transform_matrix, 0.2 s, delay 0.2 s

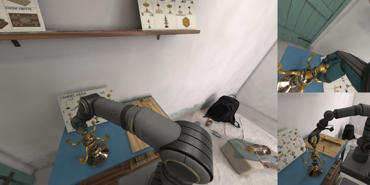R 367 292 290, 0 0 -100, 60 80 0, 22, tips 12 22 105, 20 57 105, 5 56 105. Base. Camera 21 128 707, 76 -29 -59, -36 -93 0
matrix: -0.802 0.598 -0.003 0.367 0.598 0.802 0.002 0.292 0.004 0.000 -1.000 0.290; gripper: 0.022; thumb: 0.012 0.022 0.105; index: 0.020 0.057 0.105; middle: 0.005 0.056 0.105
base: 0.000 0.000 0.000

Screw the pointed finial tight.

matrix: -0.734 0.679 -0.002 0.367 0.679 0.734 -0.001 0.292 0.001 -0.002 -1.000 0.291; gripper: 0.007; thumb: 0.015 0.032 0.102; index: 0.019 0.052 0.104; middle: 0.005 0.053 0.103
